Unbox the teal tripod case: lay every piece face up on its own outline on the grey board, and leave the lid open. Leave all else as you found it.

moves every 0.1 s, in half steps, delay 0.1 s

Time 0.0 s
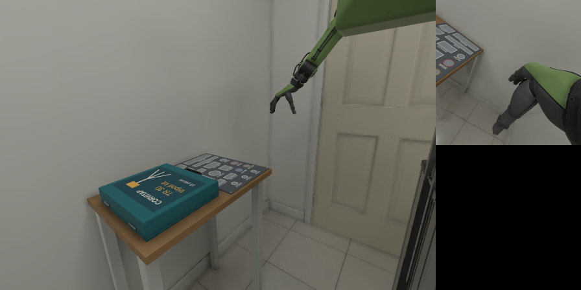C517 R583534504500600500423500564096t515488623i521606624m504606625r487607622e642428469

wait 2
Ri501500500r500489501
Ri502500500m501500500r500458494
Ri502500500m502500500r502437467
Rm502500500r503451448
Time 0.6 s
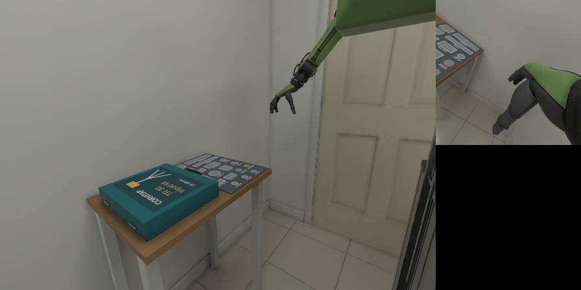C517 R583534504500600500423500564096t515488623i523605624m505606625r487575620e642428469

Rr502480458
Rr501497480
Rr500499493
Rt500501500i500498501m500499500r500500495
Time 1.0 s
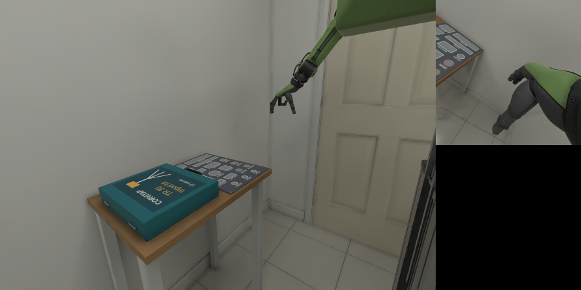C517 R583534504500600500423500564096t515488623i523606624m506606625r490540570e642428469

R512502505498494505500t500509501i500488501m500491500
R529506511497486511500t500511501i500486501m500488500
R544510512496480518500t500514501i501489500m500488500
R550512506498476524500t500512500i501490500m500488500
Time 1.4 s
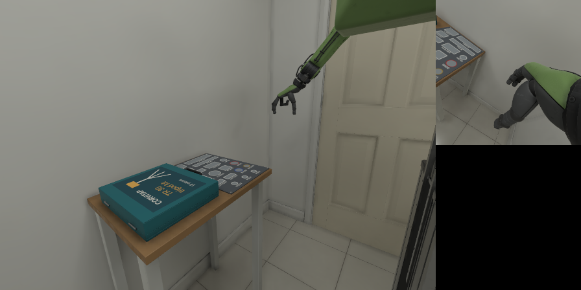C517 R587535505495600498419497559082t515498624i523592626m506596625r490540566e647431467

R549514498501476527500t500512500i500489500m500488500
R543516492504476528500t500513500i500489500m500488500
R538516486507478528500t500512500i500489500m500488500
R535516480508480530500t500510500i500488500m500488500
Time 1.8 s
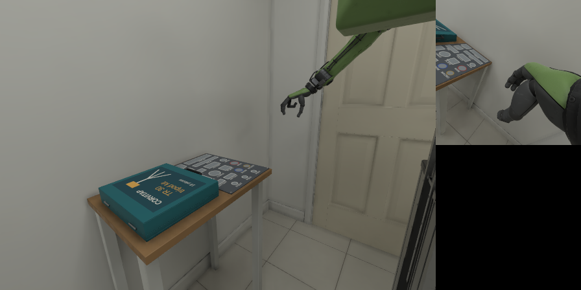C517 R596538504476597497412479543052t515513624i524579626m506581625r490540566e661445458

R532516475511482531500t500509500i500494500m500489500
R531518469512484530500t500504500i500495500m500495500
R526518465514486529500t500503500m500497500
R522518462517488530500t500500499
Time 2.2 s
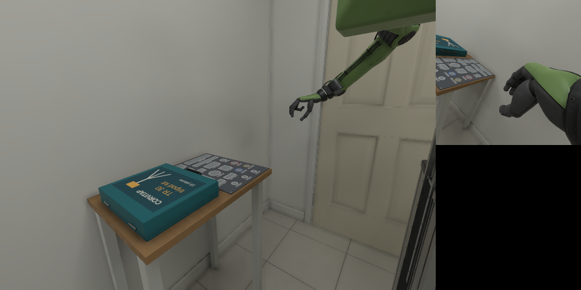C517 R602542499455589500415457529032t515523624i524570626m506570625r490540566e667460448

R519518460518490531500t501511497i499493498m500493498r500500498
R515518457518492531500t500502500i500499500m500499500r501500500
R511516455518492529500t500507499i500496499m500497499r500500499
R509516451518494529500t499497502i500503501m500503501r500500501
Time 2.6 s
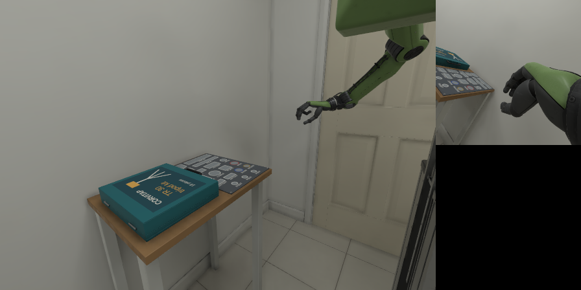C517 R605545491436577507425436516023t516528623i523566625m506566625r490540565e669474438

R507516448519496530500
R504516447519498530500t500496501
R502514446521500529500
R497514446520502528500
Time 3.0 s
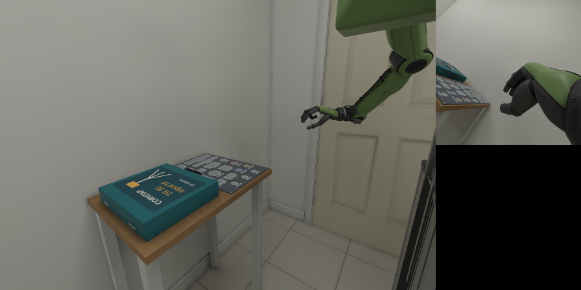C517 R606548481421559515441420504027t515526625i523568626m506568625r490540566e666486429

R497510458514502520500
R498502480506500510500
hold
hold
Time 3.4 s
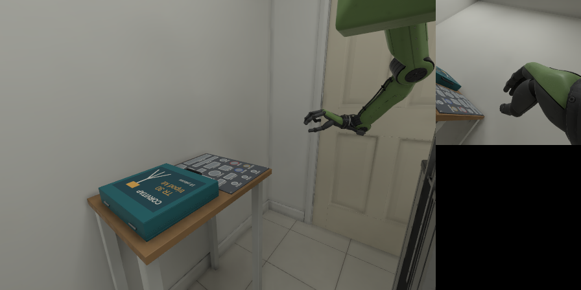C517 R605549474414547521451413497028t515525625i523568626m506568625r490540566e662493423

hold
R500500500 B500500496
B500500485
B500500470
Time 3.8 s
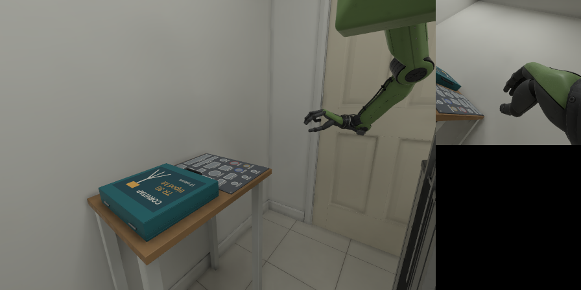C517 R606549474414547521451413497028t515525625i523568626m506568625r490540566e663493423

B500500455
R504500500 B500500443
B500500434
R502500499 B500500428
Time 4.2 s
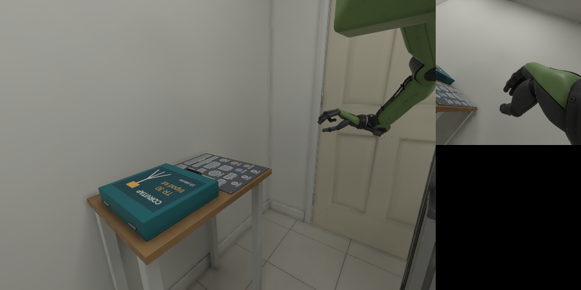C517 R624549471418547533451413504028t515525625i523568626m506568625r490540566e671493415

B500500425
B500500426
B500500429
B500500436
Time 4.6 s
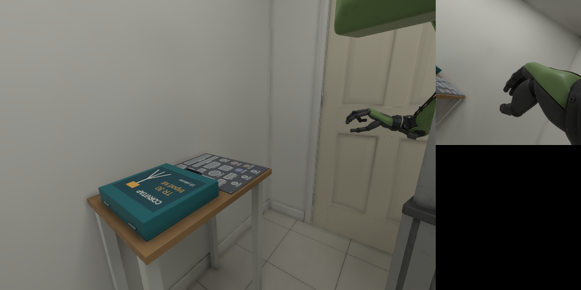C517 R650549462427547550453413515028t515525625i523568626m506568625r490540566e684493397

B500500446
B500500459
R497500501 B500500473
R496500502 B501500488
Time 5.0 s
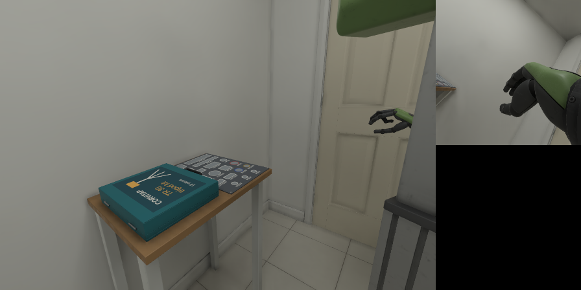C517 R666549452435547560456413521028t515525625i523568626m506568625r490540566e690493381

R496500502 B508500498
B523500502
B538500501
B544500501
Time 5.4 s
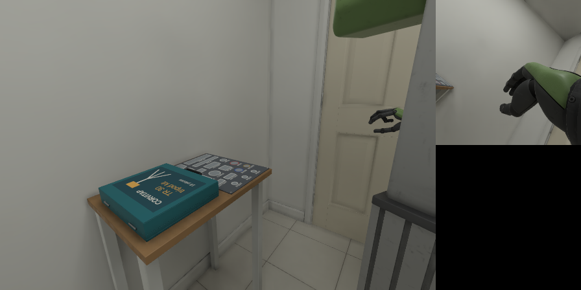C517 R665549456436547561456413521028t515525625i523568626m506568625r490540566e690493383

B540500501
B528500500
B512500500
B501500504
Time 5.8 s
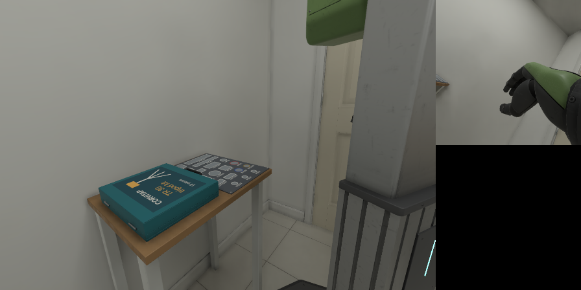C517 R659549473436548560456413522028t515525625i523568626m506568625r490540566e684493398

B498500511
B499500518
B500500525
R496500507 B500500532
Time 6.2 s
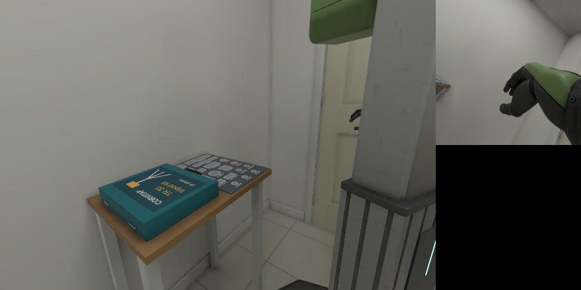C517 R656549473434547558455413520028t515525625i523568626m506568625r490540566e683493401

B500500539
R499498497 B500500545
B500500550
B500500556
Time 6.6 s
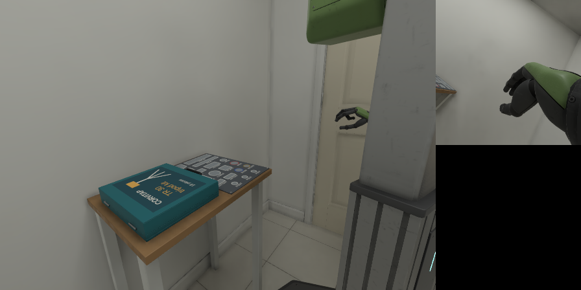C517 R643549481427547550453413515028t515525625i523568626m506568625r490540566e679493411

B500500561
R497500500 B500500566
B500500570
B500500575
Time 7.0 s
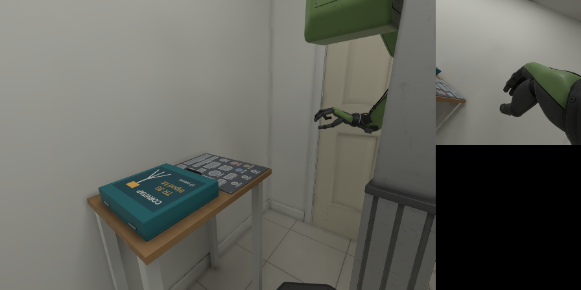C517 R621549489419547536451413506028t515525625i523568626m506568625r490540566e670493427

B500500578
R498500501 B500500581
B500500583
B500500585
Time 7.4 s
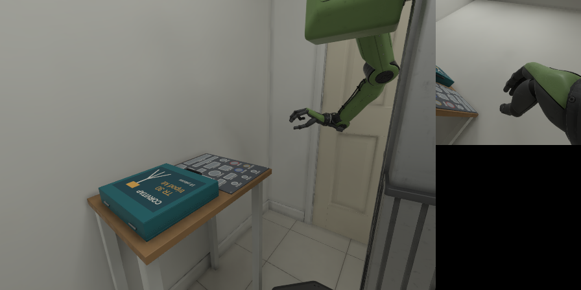C517 R592549494413547516451413495028t515525625i523568626m506568625r490540566e654493444

B500500586
B500500587
B500500588
B500500588
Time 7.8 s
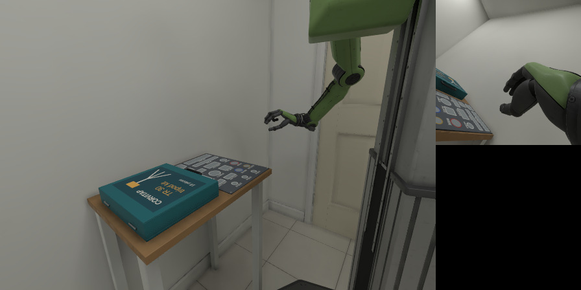C517 R560549491412547494454413482028t515525625i523568626m506568625r490540566e633493458

B500500586
B500500585
B500500583
B500500580
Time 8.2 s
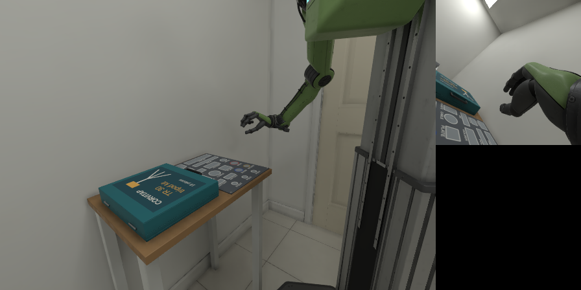C517 R529549480417547472460413472028t515525625i523568626m506568625r490540566e608493467

B500500577
B500500573
B500500569
B500500564
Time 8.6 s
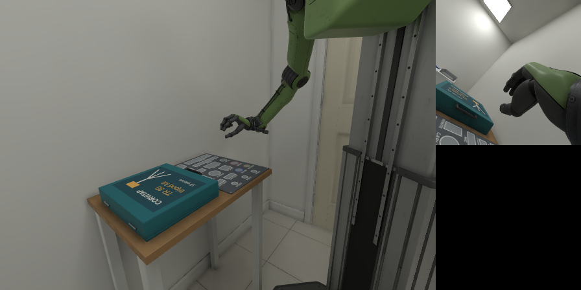C517 R506549464425547454467413463028t515525625i523568626m506568625r490540566e585493469

B500500559
B500500554
B500500548
R502500501 B500500543
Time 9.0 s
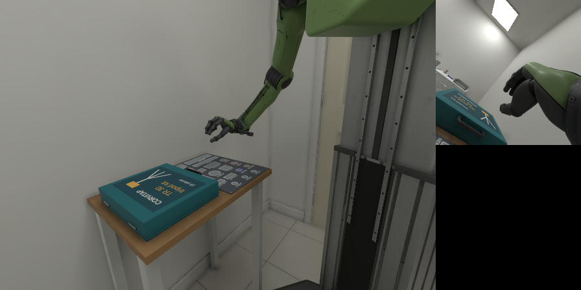C517 R490549449434547442474413458028t515525625i523568626m506568625r490540566e567493467

B500500536
B500500529
B500500522
B500500515
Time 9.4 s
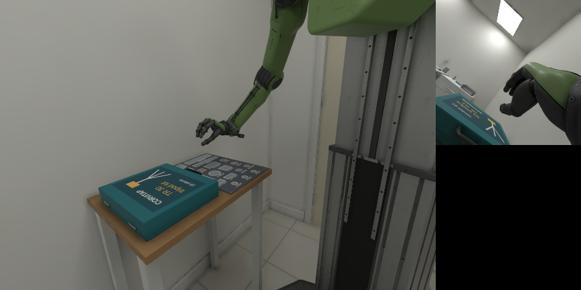C517 R483549439440547436478413456028t515525625i523568626m506568625r490540566e556493464

R501500503 B500500509
hold
R500500500
hold
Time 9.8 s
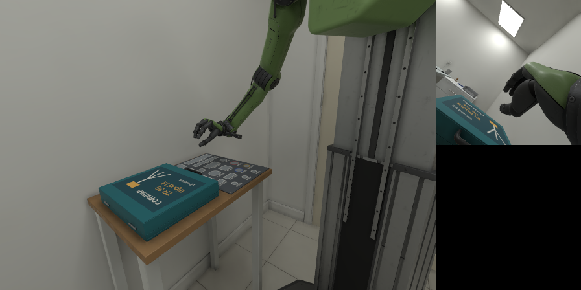C517 R481549437441547434479413455028t515525625i523568626m506568625r490540566e553493463

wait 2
R500508500e500510500
R500524500e500526500
R500542500e501540498
R500550500e501548498
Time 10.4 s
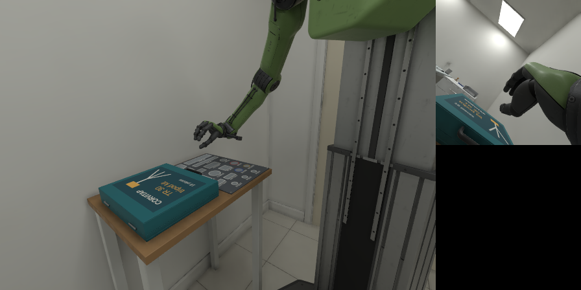C517 R482552437441547434479413455028t515525625i523568626m506568625r490540566e553495463

R498548499e500548500
R498538499e499540502
R500520500e499522502
R500506500
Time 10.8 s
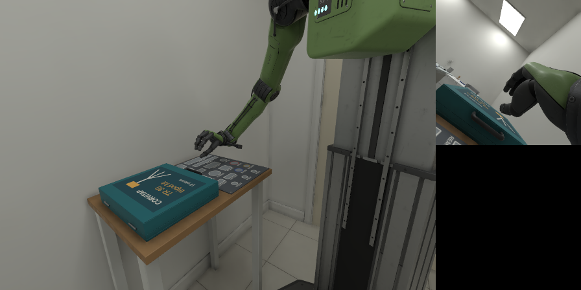C517 R481562437441547434479413456028t515525625i523568626m506568625r490540566e553505463

hold
hold
hold
E497500
E480501
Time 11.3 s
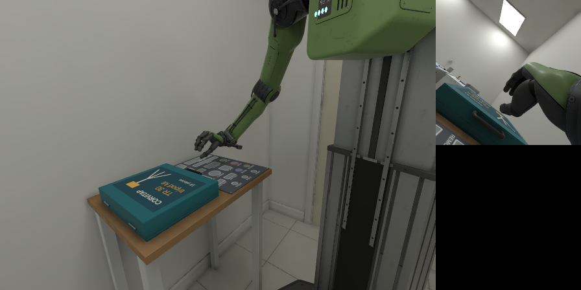C517 R481562437441547434479413456028t515525625i523568626m506568625r490540566e553506463

E453502
E419503
E388505
E364506
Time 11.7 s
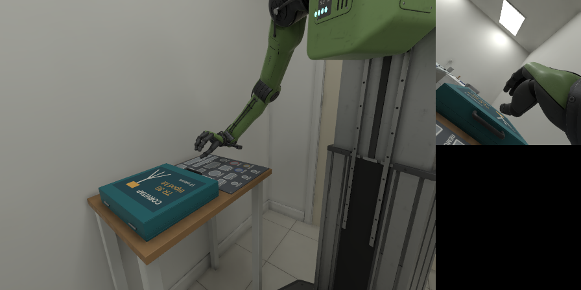C517 R481562437441547434479413456028t515525625i523568626m506568625r490540566e553506463

E351506
E349506
E359506
E380505
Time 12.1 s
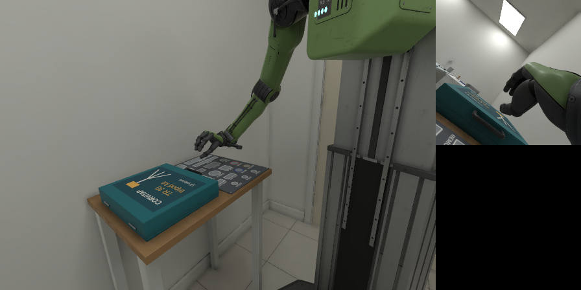C517 R481562437441547434479413456028t515525625i523568626m506568625r490540566e553506463

E410504
E446502
hold
hold
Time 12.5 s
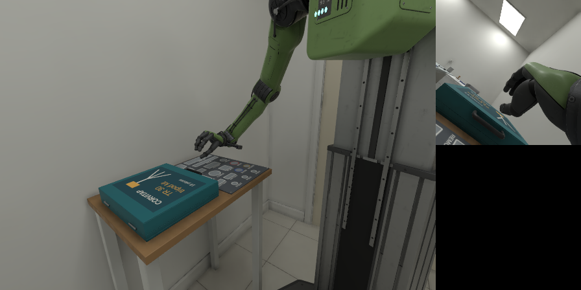C517 R481562437441547434479413456028t515525625i523568626m506568625r490540566e553506463

hold
hold
hold
hold
R498514497502506499500
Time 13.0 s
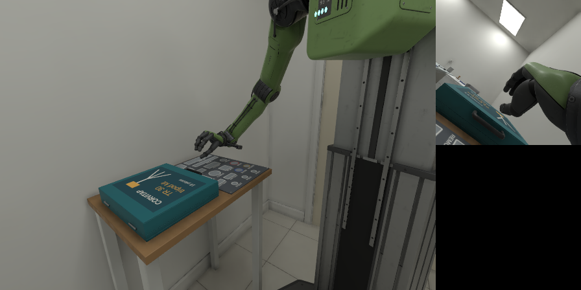C517 R481562437441547434479413456028t515525625i523568626m506568625r490540566e553506463

R492530493503512498500
R490546490505520496500
R485558487505524494500
R481560485505524494500
